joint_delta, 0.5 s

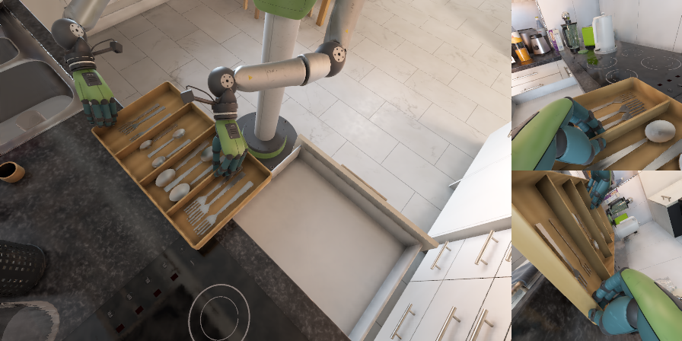R joints 73 49 -75 62 111 -44 -70, 725 -332 208, 40 -2 -92, 45 87 17, 0, tips 14 42 124, 21 55 125, 5 57 125, -12 59 121, -28 54 109. L joints 66 2 -62 58 7 -82 111, 767 29 213, 45 -20 -87, -56 -82 -11, 0, tips 16 -41 124, 22 -56 126, 4 -54 125, -13 -51 121, -28 -51 109. Camera 1019 185 801, -44 -9 -90, -32 95 6

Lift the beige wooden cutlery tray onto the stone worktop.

R483488559312590395302500t505533482i499484492m500491495r501496499l500500500 L586338346261613574586500t500467482i498523489m501509494r501505499l500499500
